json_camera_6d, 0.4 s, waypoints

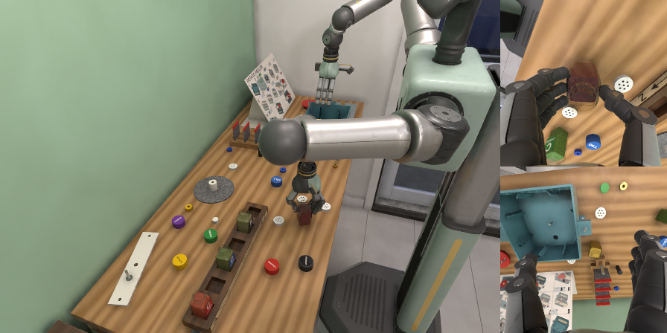R 324 -305 1354, 5 79 61, -36 58 -73, 126, tips 0 -75 145, 23 74 147, 0 74 147, -23 74 147. L 186 139 1095, 6 80 60, -99 13 -8, 41, tips 0 29 144, 23 -28 146, 0 -29 147, -23 -29 146. Base. Camera 859, -5 -80 -60
{"right": {"position": [0.324, -0.305, 1.354], "rotation": [0.930, 0.187, -0.317, -0.365, 0.578, -0.730], "gripper": 0.126, "thumb": [0.000, -0.075, 0.145], "index": [0.023, 0.074, 0.147], "middle": [0.000, 0.074, 0.147], "ring": [-0.023, 0.074, 0.147]}, "left": {"position": [0.186, 0.139, 1.095], "rotation": [0.148, 0.584, -0.798, -0.987, 0.134, -0.084], "gripper": 0.041, "thumb": [0.000, 0.029, 0.144], "index": [0.023, -0.028, 0.146], "middle": [0.000, -0.029, 0.147], "ring": [-0.023, -0.029, 0.146]}, "base": [0.000, 0.000, 0.000]}

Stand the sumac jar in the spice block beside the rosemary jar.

{"right": {"position": [0.324, -0.305, 1.354], "rotation": [0.930, 0.187, -0.316, -0.364, 0.578, -0.730], "gripper": 0.126, "thumb": [0.000, -0.075, 0.145], "index": [0.023, 0.074, 0.147], "middle": [0.000, 0.074, 0.147], "ring": [-0.023, 0.074, 0.147]}, "left": {"position": [0.098, 0.089, 1.076], "rotation": [-0.095, 0.597, -0.797, -0.994, -0.012, 0.110], "gripper": 0.026, "thumb": [0.000, 0.020, 0.142], "index": [0.023, -0.024, 0.145], "middle": [0.000, -0.023, 0.145], "ring": [-0.023, -0.024, 0.145]}, "base": [0.000, 0.000, 0.000]}
